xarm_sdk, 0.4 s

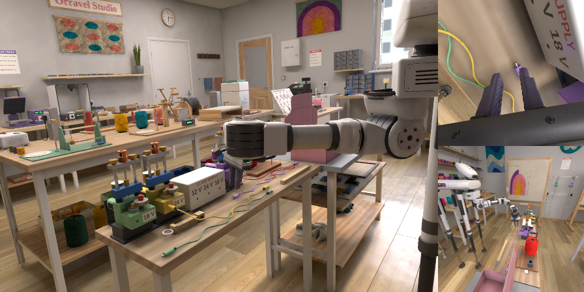R 736 -139 70, 19 -1 -98, 88 -45 17, 24. Camera 288 826 445, 45 -87 -21, -89 -45 -7
arm.set_servo_cartesian([736.5, -138.6, 70.4, 170.0, -4.3, 63.6])
arm.set_gripper_position(188)

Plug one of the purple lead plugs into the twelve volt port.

arm.set_servo_cartesian([736.5, -168.1, 62.2, 168.9, -2.8, 76.5])
